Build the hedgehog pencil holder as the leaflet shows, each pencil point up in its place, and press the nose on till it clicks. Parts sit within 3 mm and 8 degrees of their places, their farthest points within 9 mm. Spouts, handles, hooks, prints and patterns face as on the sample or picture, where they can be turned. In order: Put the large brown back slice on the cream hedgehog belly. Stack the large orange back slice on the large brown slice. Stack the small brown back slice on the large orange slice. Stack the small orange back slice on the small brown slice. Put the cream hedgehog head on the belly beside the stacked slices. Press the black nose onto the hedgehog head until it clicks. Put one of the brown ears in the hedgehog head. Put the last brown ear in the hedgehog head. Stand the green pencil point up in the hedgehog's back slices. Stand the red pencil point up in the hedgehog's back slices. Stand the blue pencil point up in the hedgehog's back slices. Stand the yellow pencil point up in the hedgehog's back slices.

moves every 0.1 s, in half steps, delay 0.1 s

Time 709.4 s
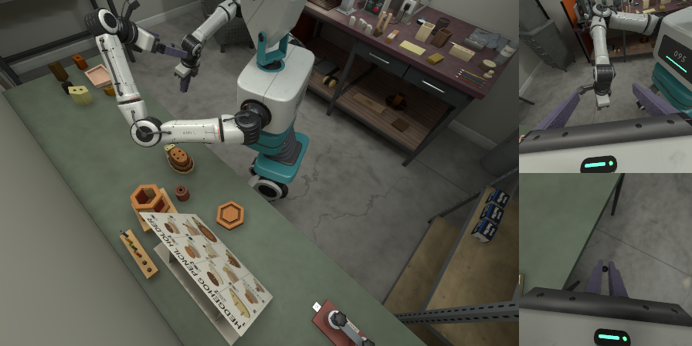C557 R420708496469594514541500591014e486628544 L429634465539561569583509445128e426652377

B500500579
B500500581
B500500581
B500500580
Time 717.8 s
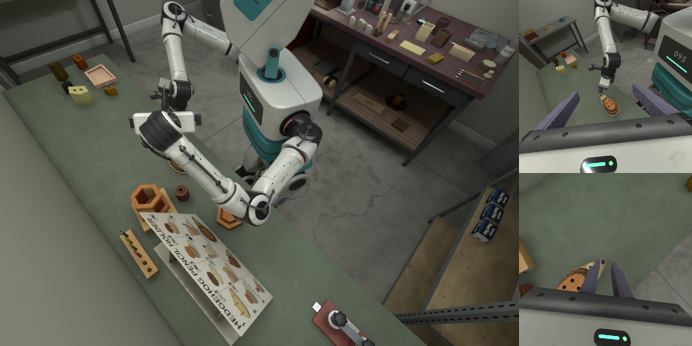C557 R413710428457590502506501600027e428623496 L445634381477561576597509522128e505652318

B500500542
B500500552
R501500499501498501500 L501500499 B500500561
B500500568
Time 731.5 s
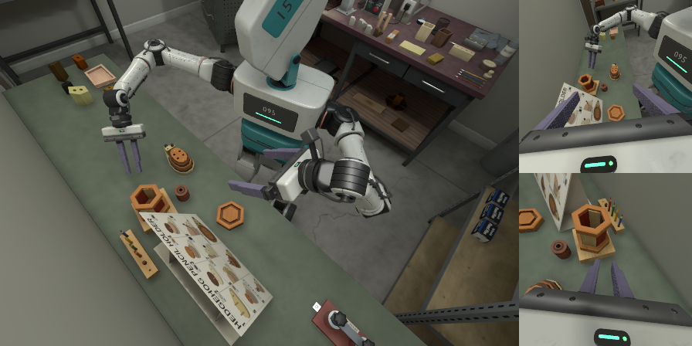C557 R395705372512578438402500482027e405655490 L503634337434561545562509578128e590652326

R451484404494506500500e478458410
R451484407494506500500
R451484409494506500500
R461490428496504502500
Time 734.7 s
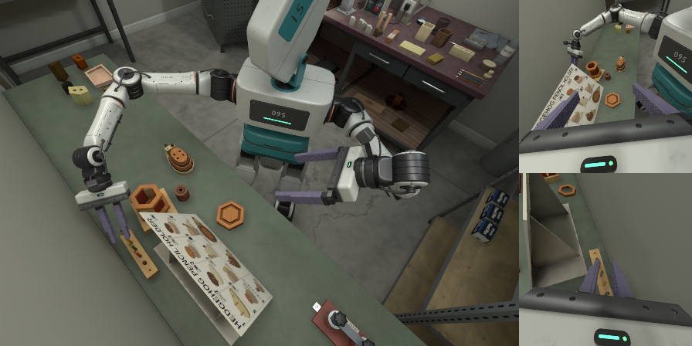C557 R405701310523574437406500466027e399645427 L527634333426561529543509590128e615652342

R526510470500498500500
R536524459501498501500
R538538456504498501500
R536548462509500503500
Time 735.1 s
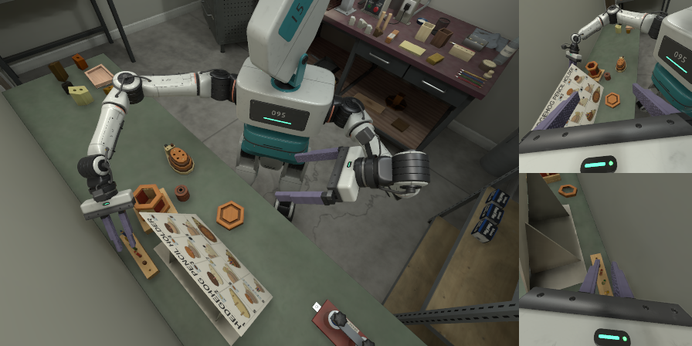C557 R411704303523575438406500465027e401645421 L527634333426561529543509590128e615652342

R529552469511502505500
R521548478517506508500
R514542485523508508500
R508530491523510508500
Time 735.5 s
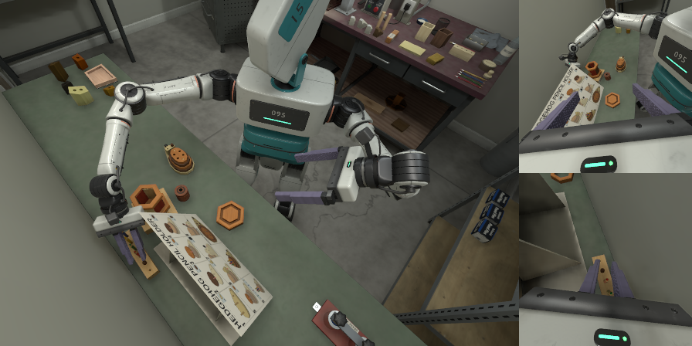C557 R417715297519582446406500467027e406645408 L527634333426561529543509590128e615652342

R501522499524510509500
R500516500524510509500
R500516500524510506500
R500514500520510505500
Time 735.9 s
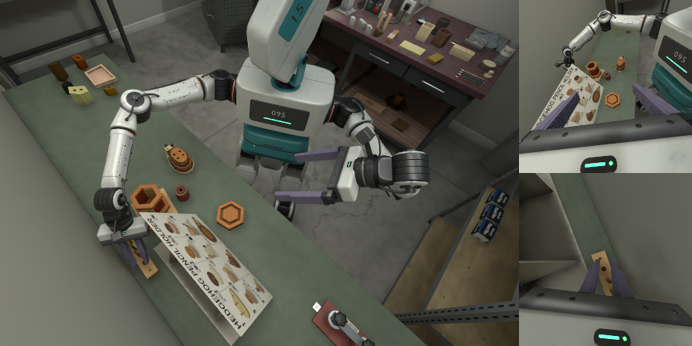C557 R418720296510592461403500474027e413643397 L527634333426561529543509590128e615652342

R500510500516508504500
hold
hold
hold
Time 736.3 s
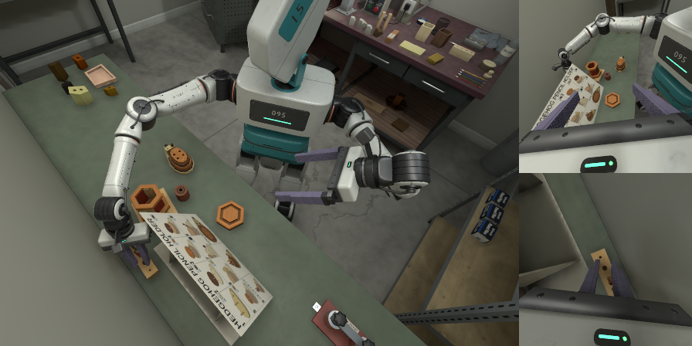C557 R418722296507595470402500479027e419643390 L527634333426561529543509590128e615652342

hold
R500500500
hold
R500508500
R500522500
R500530500
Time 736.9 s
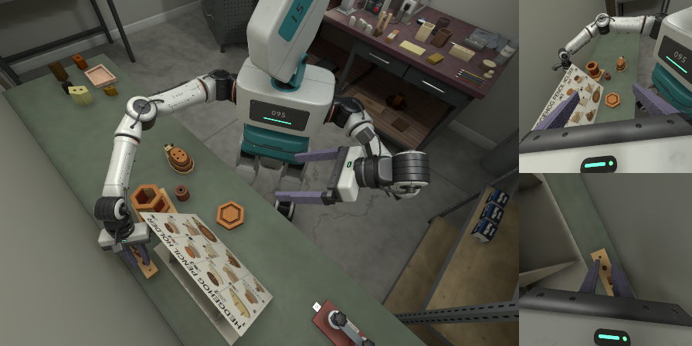C557 R418722296507595469402500479027e419643390 L527634333426561529543509590128e615652342

R500528500
R500518500
hold
hold
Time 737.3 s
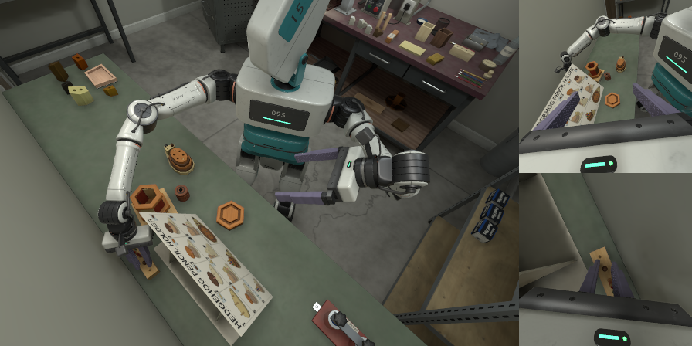C557 R418728296507595469402500479027e419646390 L527634333426561529543509590128e615652342

R500500500501502501473
hold
R500500500500500500500
hold
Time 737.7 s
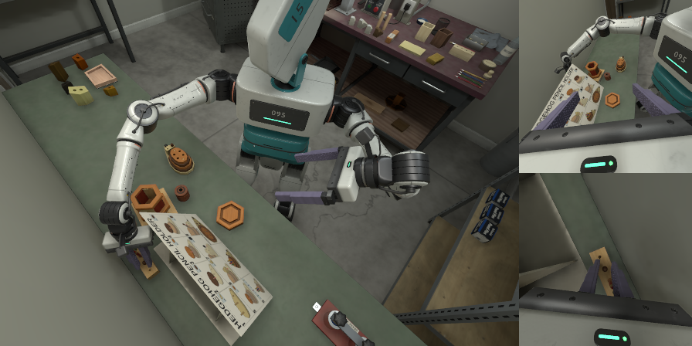C557 R418728296506595470402500480027e419646389 L527634333426561529543509590128e615652342

hold
hold
hold
hold
R500482500
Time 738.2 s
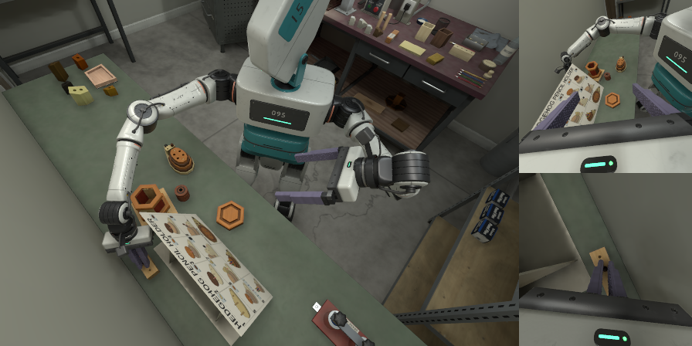C557 R418728296506595470402500479011e419646390 L527634333426561529543509590128e615652342

R500466500497498500500e497476506
R500462500490494499500
R499468501483492495500
R500474500476490491500
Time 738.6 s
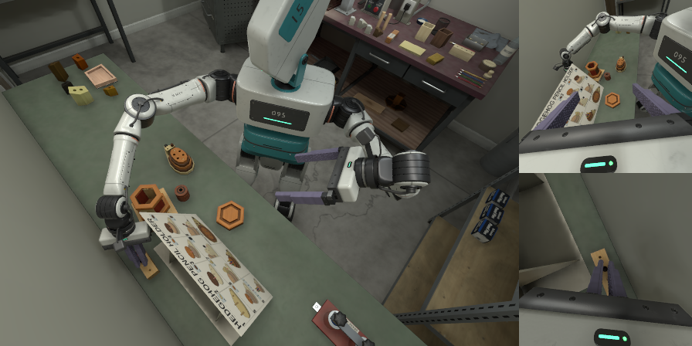C557 R418722296508593465403499477011e418642392 L527634333426561529543509590128e615652342

R500478500473488491500
R499478501473488491500
R496472504473488491500
R485456516476492491500
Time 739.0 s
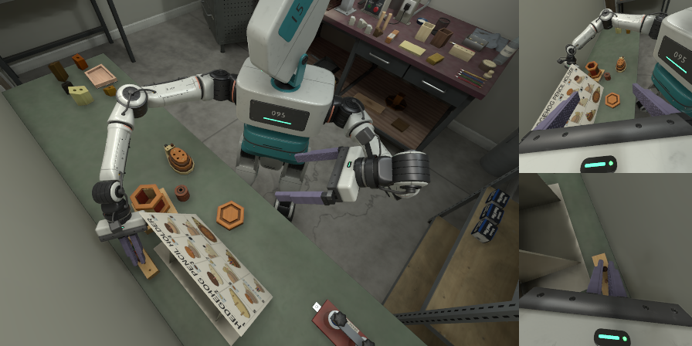C557 R417716297517584448405500468011e409643403 L527634333426561529543509590128e615652342

R472440526479494491500
R463436539484498493500
R456444549491500497500
R460456545
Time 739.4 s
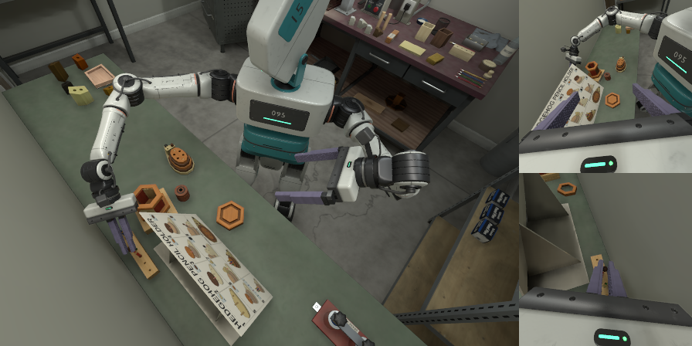C557 R411704304523575437406500466011e402645418 L527634333426561529543509590128e615652342

R471470533
R486486517501502499500
R495496506
R499502501500500500500
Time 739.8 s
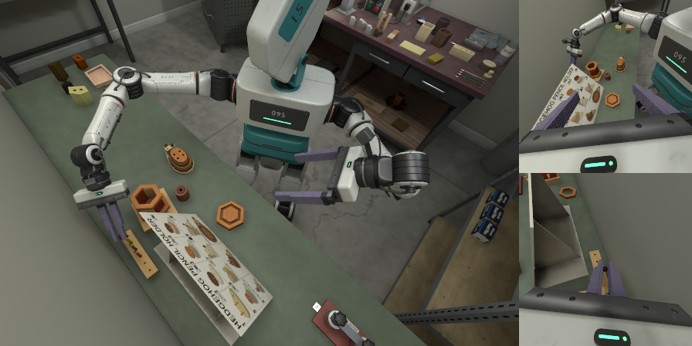C557 R406698310523574437406500466011e399644427 L527634333426561529543509590128e615652342

hold
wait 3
R501500499
hold
hold
